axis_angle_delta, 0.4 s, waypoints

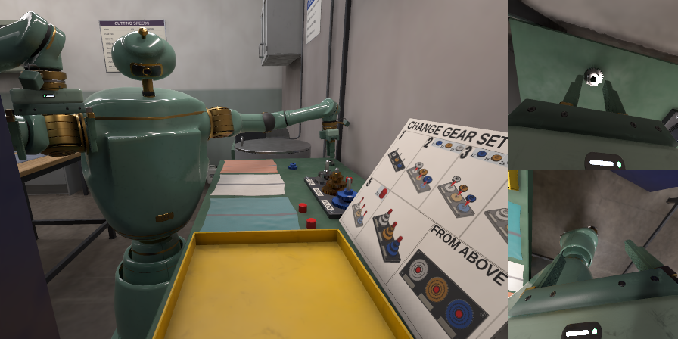R 331 -244 220, 0 0 -100, 0 -100 0, 110. L 201 775 53, 5 8 -100, 84 -55 0, 38. Base. Camera 1017 -241 322, -79 56 -26, 58 81 -1

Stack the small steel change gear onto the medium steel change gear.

right position: 0.0 0.0 0.0
left position: 0.2 0.0 -3.0; rotation: 0.96 -0.15 0.23 0.2
base: 0.0 0.0 0.0
